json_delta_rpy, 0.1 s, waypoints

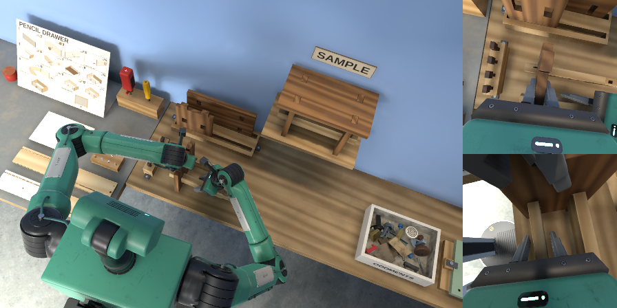R 491 -70 76, 3 55 -84, 100 -7 -1, 42. L 542 9 135, 43 -3 -90, -6 -100 0, 18. Base. Camera -134 -253 1541, 48 6 -88, 29 -95 9

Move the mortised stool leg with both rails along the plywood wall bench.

{"right": {"position": {"x": 2.3, "y": -10.9, "z": 38.3}, "rotation": {"roll": -0.1, "pitch": 0.0, "yaw": 0.0}}, "left": {"position": {"x": -0.3, "y": -0.5, "z": -2.7}, "rotation": {"roll": -0.3, "pitch": 0.3, "yaw": 0.1}, "grip": 0.00}, "base": {"forward": 0.0, "left": 0.1, "turn_left": 0.0}}
